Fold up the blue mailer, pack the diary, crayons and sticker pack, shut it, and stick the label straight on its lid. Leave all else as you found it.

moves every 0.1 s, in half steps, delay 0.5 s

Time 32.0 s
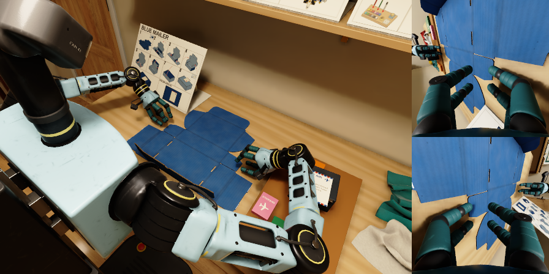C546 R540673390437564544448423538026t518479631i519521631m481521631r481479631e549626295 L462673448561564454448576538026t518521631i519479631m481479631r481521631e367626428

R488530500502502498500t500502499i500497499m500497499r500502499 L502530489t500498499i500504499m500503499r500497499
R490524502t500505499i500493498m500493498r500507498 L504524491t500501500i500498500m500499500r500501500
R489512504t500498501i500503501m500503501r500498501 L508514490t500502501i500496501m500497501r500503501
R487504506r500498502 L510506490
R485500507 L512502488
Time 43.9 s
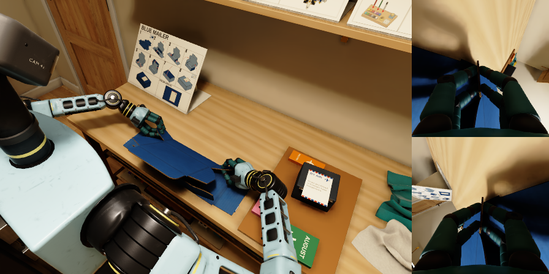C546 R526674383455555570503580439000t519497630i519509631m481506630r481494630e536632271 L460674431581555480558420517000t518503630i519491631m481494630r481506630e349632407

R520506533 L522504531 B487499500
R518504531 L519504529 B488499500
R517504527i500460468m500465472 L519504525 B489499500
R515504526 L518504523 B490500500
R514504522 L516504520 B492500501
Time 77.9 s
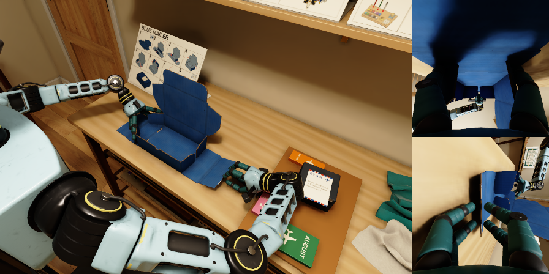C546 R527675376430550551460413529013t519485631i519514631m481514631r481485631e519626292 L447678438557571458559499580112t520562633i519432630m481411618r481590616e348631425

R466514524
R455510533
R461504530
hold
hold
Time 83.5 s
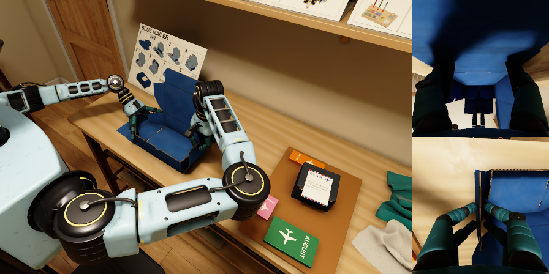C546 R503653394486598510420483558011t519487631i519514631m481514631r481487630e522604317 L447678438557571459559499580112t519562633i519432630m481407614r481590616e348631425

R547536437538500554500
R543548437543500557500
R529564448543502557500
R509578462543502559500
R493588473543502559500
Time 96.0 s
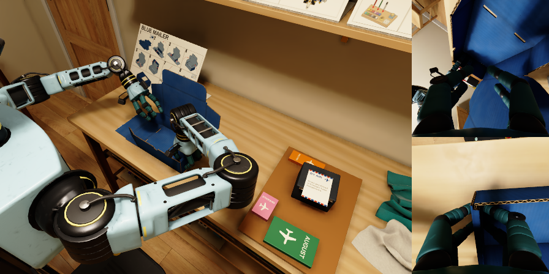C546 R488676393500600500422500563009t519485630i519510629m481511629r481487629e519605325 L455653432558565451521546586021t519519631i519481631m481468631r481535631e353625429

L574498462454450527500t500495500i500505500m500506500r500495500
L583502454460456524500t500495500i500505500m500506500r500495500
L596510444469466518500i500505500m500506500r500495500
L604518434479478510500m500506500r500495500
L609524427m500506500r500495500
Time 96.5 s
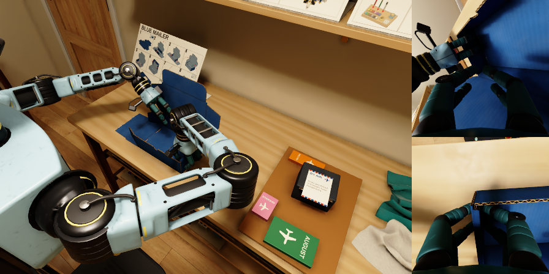C546 R488676393500600500422500563009t519485630i519509629m481511629r481487629e519605325 L472653424564560451476575562005t519510631i519489631m481477631r481527631e362626429

L592522437m500506500r500495500
L556514459m500506500r500495500
L523504482502498500500m500506500r500495500
Rm500496499 L505500495m500506500r500495500
Lm500505500r500495500
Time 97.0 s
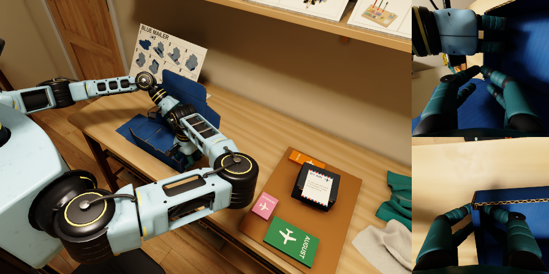C546 R488676393500600500422500563009t519485630i519509629m481511629r481487629e519605325 L491655414567557453453582533000t519506632i519493632m481485631r481520631e376627427

Lr500495500
Rt500502499 Lr500495500
Lr500495500
Lm500502499r500498499
L496500501t500495498i500508497m500506497r500495497
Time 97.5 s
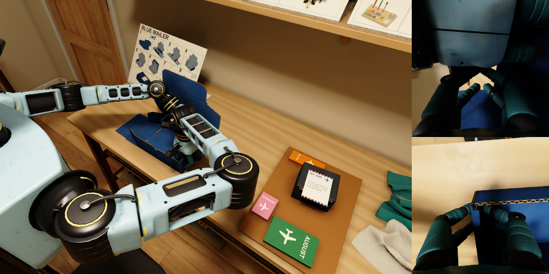C546 R488676393500600500422500563009t519485630i519510629m481511629r481487629e519605325 L501657407568557454452582532000t519506632i519493632m481494631r481513631e387627423

hold
Lr500495498
hold
hold
R500502498500494500500 L496510501500494500500t500496498i500507497
R502502498500490500500 L494522501500490500500
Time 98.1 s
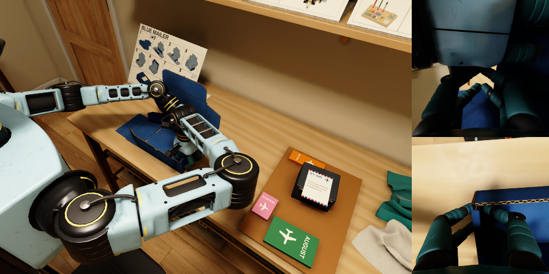C546 R488676393500600500422500563008t519485630i519510629m481511629r481487629e519605325 L501657407568558454452582532000t519506632i519493632m481496631r481508631e387627423

R502504498t500501500 L494528501i500506497
R500506498 L496526499
L498524498500498500500t500497498
R500508498r500504499 L500520498r500496498
R500508498m500497499 L500522498m500505497
R500510498 L500524498t500489494i500520489m500520489r500485492
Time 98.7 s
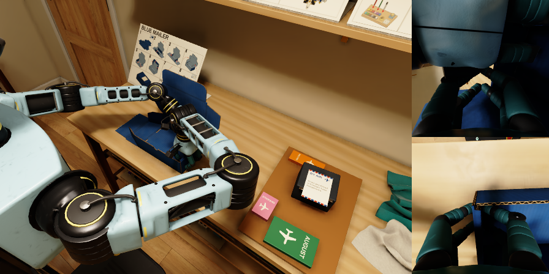C546 R488676393500600500420500560008t519486630i519510629m481511629r481487629e519605324 L500659408569558457451582530000t519506631i519494632m481496631r481508631e386628423

L500528498t500481488i500534476m500534476r500474482
R502508500 L500530498t500478485i500541468m500540468r500469476
Li500541467
L502522498t500482488i500542467m500541467r500473480
hold
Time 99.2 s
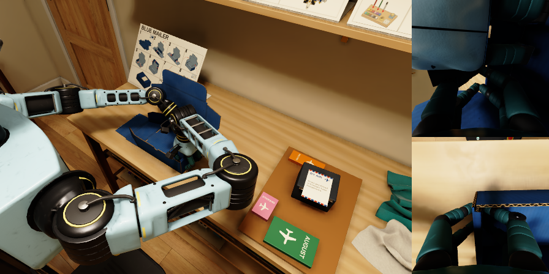C546 R488677393500600500420500560009t519485630i519510629m481510629r481487629e519606325 L500663408570557458451582530000t519503629i519492632m481493632r481504629e385630422

Lt500482489i500543467
hold
Rr500505498
hold
hold
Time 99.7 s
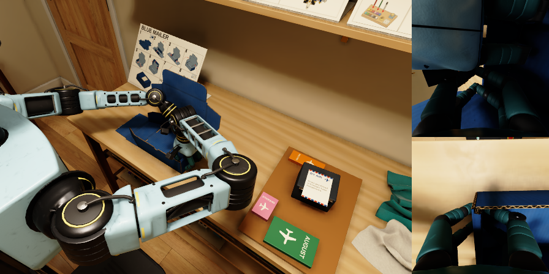C546 R488678393500600500420500560009t519485630i519510629m481510629r481487630e519606325 L499664408570557457451582529000t519498626i519491632m481492632r481499626e385631422

R502500500i500499500m500499500r500502500 L503502495t500489493i500538474m500536474r500480486
R502498500t500499500i500499500m500499500r500500501 L503482495t500518508i500506498m500505499r500510507
R502496500t500498500i500502500m500502500r500498500 L503464495t500551509i500460503m500459503r500552509
R502494498t500496500i500504500m500504500r500496500 L496450499t500559506i500445499m500443499r500562506
R500492498 L468458514t500558498i500448497m500447497r500562497
R500488500r500498500 L435478536t500556488m500470494r500557488
R502478502e502486500 L414490550500502502500t500552481r500549483
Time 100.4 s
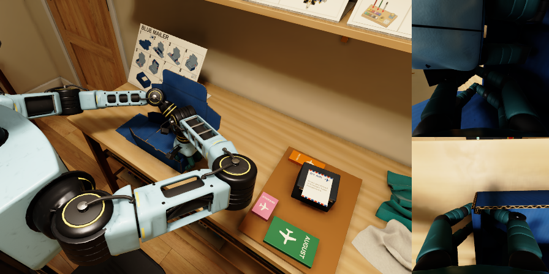C546 R488678393500600500420500560009t519485630i519510629m481511629r481487629e519606325 L499664408570557457451582529000t519498627i519490633m481492632r481499626e385631422

R504464501m500486496e504480497 L402496554504504501500t500548478r500540481
R506448499m500475494e505472495 L394500546512512498500t500544477r500528483
R510434498t500502500i500497500m500488497r500504499 L388504534521522494500t502541478r500521486
R506430499t500510497i500485495m500482495r500516494 L392504522528530489500t502524485r500518488
R502428500t500497501i500507502m500488498r500496501 L402494510534536486500t501486509r500509494
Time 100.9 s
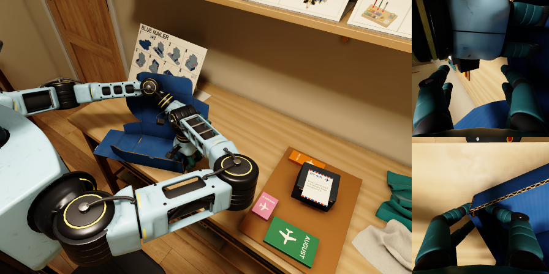C546 R488677392500600500419499559017t519482630i519515629m481526632r481483630e519606325 L497654409571557458451582529089t518544637i519439633m481438633r481550635e382627425

R496438503500502500500i500507501m500487499 L408494507538538483500t499502498i500512503m500513503r500484508
R490450512500500502500i500506500m500491500 L414494509542540482500t499495502i500533505m500533505r500461514
R481466528503500506500i500503500m500497501 L421498514542540482500t499475507i500553501m500553501r500434513
R475482539506500509500i500499500r500498501 L425500524542540482500t500474506i500542499m500541499r500445506
R468492547508500509500i500498500m500499500 L432500527540542483500t500483504i500515500m500515500r500472502
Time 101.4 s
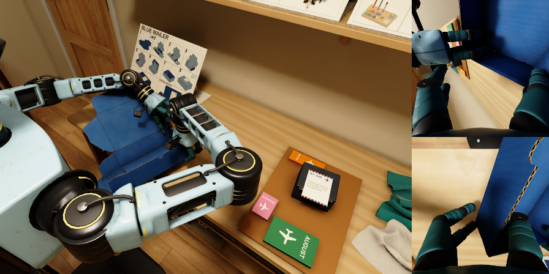C546 R488665393500600500419500559013t519486629i519516630m481527631r481489628e520601324 L475652418569557456461581544112t520585621i519434631m481434631r481585620e363626429

R466498549508500509500i500497500m500502500 L436500528540542483500t500498500i500466496m500466496r500525496
R466500549508500509500 L438500530539540481500t500513499i500452496m500452496r500543496
R466502547508500511500m500502500 L439500531539540481500i500460495r500537495
R469512542510500512500 L441500533539540481500
R472526538511500514500t500501500m500501500 L441502533539540481500
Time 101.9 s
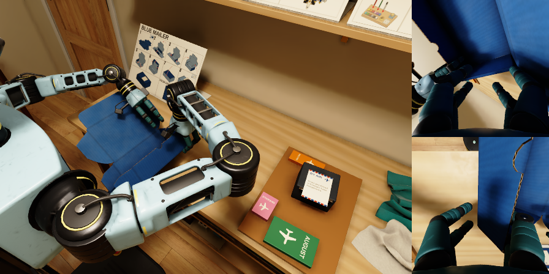C546 R485657398497600502420496559029t519479631i519524631m481518631r481479631e519597327 L458651422565561455488567573056t519554632i519482635m481481635r481526635e349624428

R480540526513500516500m500501500 L441500533539540481500
R488550514513500516500 L441502531539538481500
R495558505513500516500 L441502531539538481500
R498562500513500516500 L441504531539538481500
R500562498513502516500 L446522538536536483500
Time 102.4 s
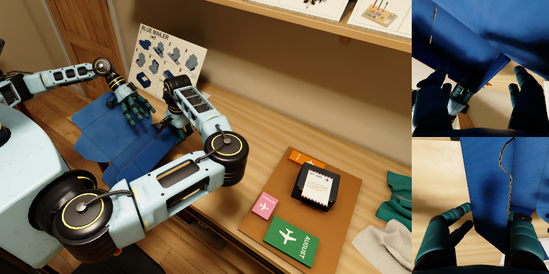C546 R478658409490599507420487559027t519478631i519521631m481521631r481478631e514599334 L445652429561565454520543588112t519566631i519436632m481436631r481564632e341622427

R500562498513502516500 L455544543530532484500
R503554495511500514500 L472568546521520490500
R509546494508500513500m500499500 L485586543
R507534493 L497598541
R505524495 L501598538
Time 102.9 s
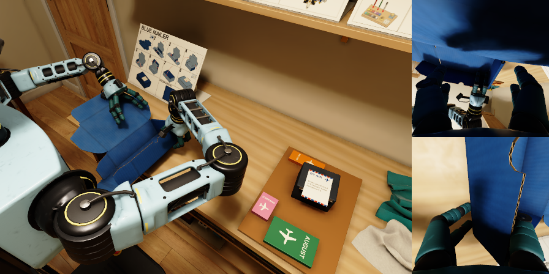C546 R476669412478596515422473557026t519479631i519521631m481522631r481478631e514607333 L432652436558569457549513586112t519566631i519434631m481434631r481566631e333619425

R502514498 L501570526502500500500
Lt500501500i500503501
Li500506503
Rm500498499 Li500508504
L502508500i500509504
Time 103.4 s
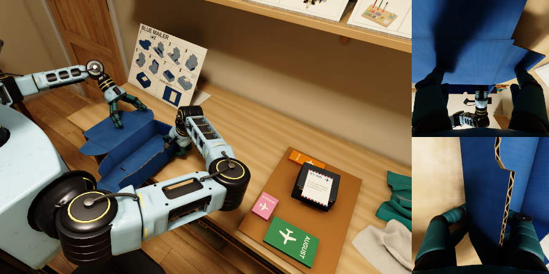C546 R476678411470593522425463555026t519479631i519521631m481521631r481478631e516614328 L428668445557570458559501581112t518566631i519433630m481434631r481566631e334622424

Rt500499500 Li500510504
Lt501499500i500511505
Ri500498499 Li500513505
L486506488504498497500i500514505
Rm500498500 L451510464504492497500i500515505
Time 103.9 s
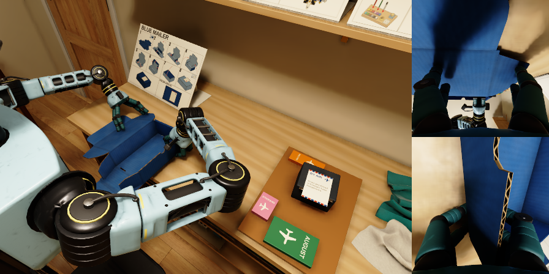C546 R476679411470593522425462555027t519479631i519522631m481522631r481479631e516614327 L428674448557571457559501581112t518567631i519428629m481434631r481566631e337625424

Rt500499501i500498500 L418512438504488497500i500514505
Rm500497500 L396514421504486497500t500499500
Rr500498501 L391514412504486497500
L390514410501486496500i500498500
L414510418502488498500t500501500i500495499
L462506438i500492498
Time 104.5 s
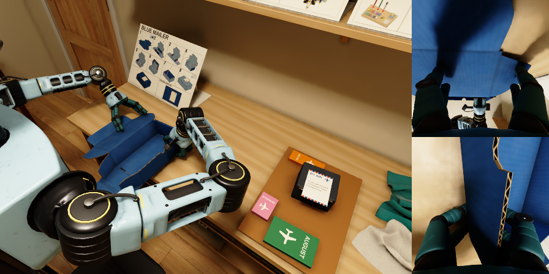C546 R477679411470593522425462555026t519479631i519522631m481522631r481480631e516614327 L425674446557571459558501582112t519566631i519435631m481434631r481566631e334624423

Rr500498500 L502506457i500490497
L525504469500500498500i500489496
Rt500498500m500496499 L528502477i500490496
L521500484i500493497
hold
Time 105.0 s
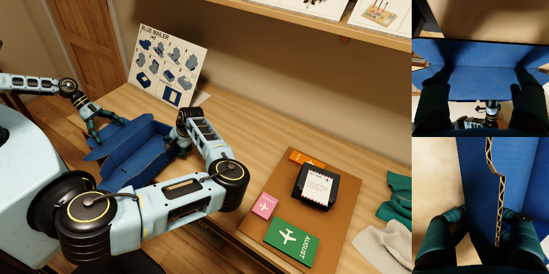C546 R476679411470593522425463555026t519479631i519521631m481522631r481479631e516614328 L405676432561571465550499587104t519565631i519445635m481434631r481566631e312604413

Ri500500501
Rm500495499 Lt499499500
Rr500498501 Li500501500
Rt499499501i500501501 Lt500495500i500505501m500505500r500495500
Lt500487500i500513501m500512500r500488500
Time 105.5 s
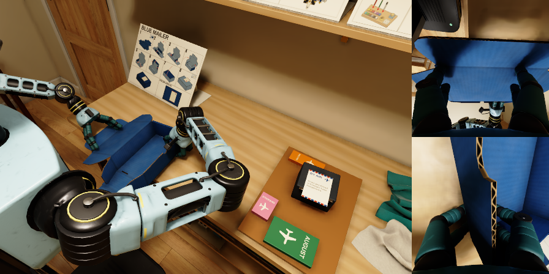C546 R476679411470593522425463555025t519479631i519520631m481522631r481479631e516614328 L405677425562571466548499588112t519567631i519433631m481434631r481566631e311602412

Li500511502m500512500r500488500
L507500495t500487500m500512500r500489500
Lt501489501i500518503m500511500r500489500
Ri500501500 Lt501494501m500505500r500496500
Rt500500501 Lt500495500i500518502m500504500r500496500
Ri500502500 Li500510503m500505500r500495500
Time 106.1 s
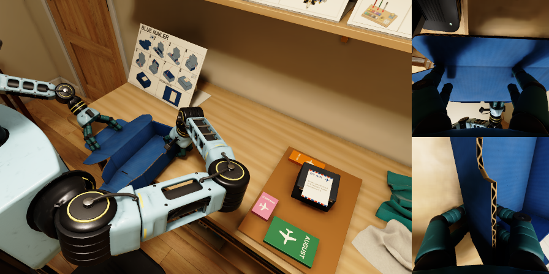C546 R476679411469593522425462555026t518479631i519520631m481521631r481479631e516614327 L406677425562571466548499587110t518559631i519433629m481442631r481558631e311603413

L506502497t500484500i500528504m500524499r500476499
Rr500499501 Lt500472497i500546498m500541492r500459492
Lm500534492r500465492
Rt501499500i500499500 L510504498t500493499i500535496m500510498r500490498
L514504497t500518502i500497499m500473504r500527504
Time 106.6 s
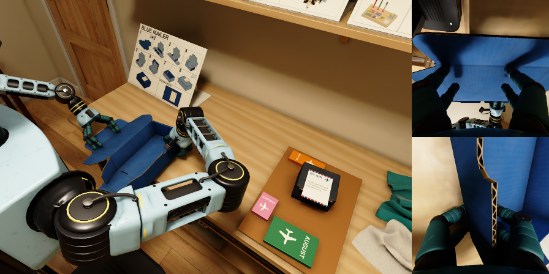C546 R476679411470593522425463555026t518479631i519521631m481521631r481479631e516614328 L406677424562571466548500588090t519548631i519441629m481453631r481548631e311603413

L513504496t500524502i500480500m500466505r500534505
L511502494i500474501
Rr500498500 Lt500510500i500474501
Lt500503500i500476500
R500500498500500500500 L500500498500500500500i500481499
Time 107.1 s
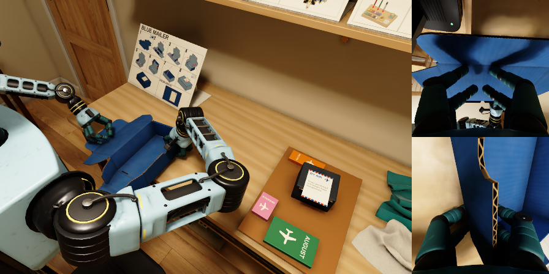C546 R477679411470593522425463555027t518479632i519522631m481521631r481479631e516614328 L405677424561571466548500587033t518522629i519473630m481488626r481512626e311603413

Lt500499500
Li500501500
Ri500499499r500501500 L502498498i500509501
Rr500501500 Lt501499500i500512501
Rt499501500 Lt501498500i500512501
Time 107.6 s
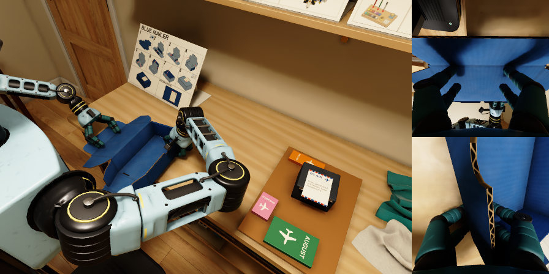C546 R477679411470593522425463555027t519479631i519521631m481522631r481479631e516614328 L407677424562571466548499588081t518547631i519450631m481455631r481545631e312603413

R501504496 L505498493i500512501
R501508494i500500501 L506496489498498498500i500510501
L508496486i500509501
R501508496498502500500 L510496488
R501508496 Lt500498501
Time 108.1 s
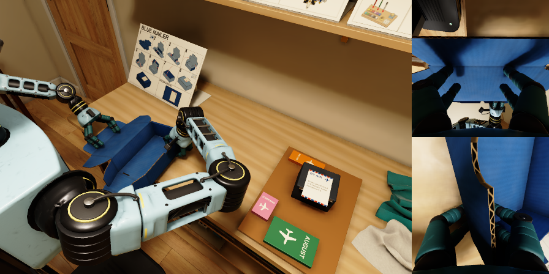C546 R476679412470593522425462554027t519478631i519521631m481521631r481479631e516614327 L406677425562571466548499588084t518546631i519446630m481455631r481545631e311603413

Ri500501500 L513498492
L515500491
Rm500495499 L520500486i500502501
Rt501500500r500499500 L525500483
Rm500494499 L531498480i500501501
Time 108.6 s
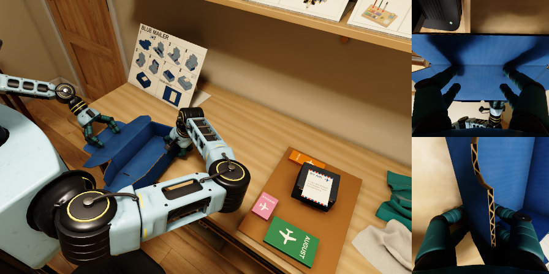C546 R477679411470593522425462554026t518479631i519521631m481521631r481479631e516614327 L407676424562571466548500588074t519546631i519456631m481455631r481545631e311603413

L535500479t499500500i500500501
L540502476
Rr500499500 L544504474
L546504471t499501500i500501500
L548506471t499502500i500501500
